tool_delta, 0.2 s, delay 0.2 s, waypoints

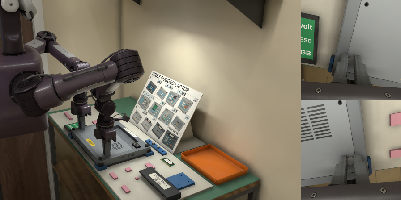R -170 723 1261, 0 100 0, 45 0 -89, 12. L -317 722 1502, 0 100 0, 65 0 -76, 11. Base. Camera 1564, 1 36 93, 100 -1 0

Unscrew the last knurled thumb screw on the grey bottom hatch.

R501499501501501400488 L501501500500500400489 B500501500
